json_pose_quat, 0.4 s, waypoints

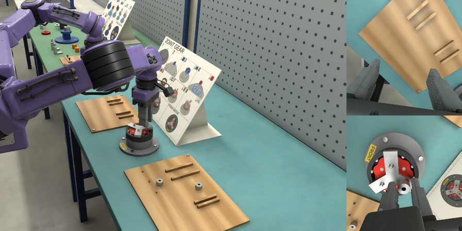R 495 -106 944, 0 0 -100, 77 64 0, 24. L 403 173 992, 0 0 -100, 66 -76 0, 76. Base. Camera 134 -986 1490, 41 77 -48, 90 -44 6
{"right": {"position": [0.495, -0.106, 0.944], "rotation": [0.002, -0.423, -0.906, 0.000], "gripper": 0.024}, "left": {"position": [0.403, 0.173, 0.992], "rotation": [0.000, -0.937, -0.350, 0.001], "gripper": 0.076}, "base": [0.000, 0.000, 0.000]}

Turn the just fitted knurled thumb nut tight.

{"right": {"rotation": [0.002, 0.166, -0.986, 0.001]}}
